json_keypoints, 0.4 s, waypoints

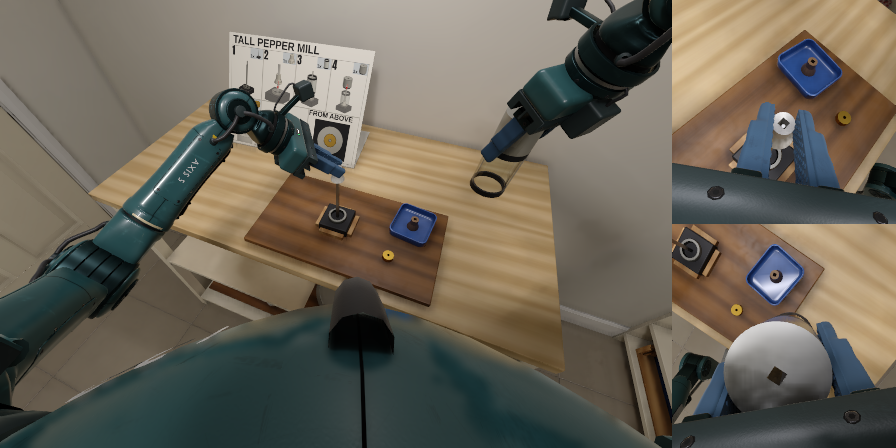R 450 -217 315, 29 16 -94, 47 -88 0, 52. L 532 31 193, 20 -74 -65, -96 -26 0, 17. Base. Head 4 52. Camera 104 5 562, 61 4 -79, 6 -100 0
{"right": {"points": [414.8, -235.8, 428.2, 432.9, -185.2, 315.1, 466.4, -248.4, 314.7]}, "left": {"points": [507.8, 119.5, 270.6, 513.9, 26.4, 192.9, 549.2, 36.0, 192.7]}, "base": [0.0, 0.0, 0.000], "head": [0.063, 0.911]}

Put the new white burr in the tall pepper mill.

{"right": {"points": [414.7, -235.9, 428.8, 435.1, -189.6, 315.7, 464.0, -244.1, 315.4]}, "left": {"points": [507.9, 118.6, 207.3, 522.0, 27.8, 129.4, 541.3, 33.1, 129.3]}, "base": [-0.2, 0.2, 0.000]}
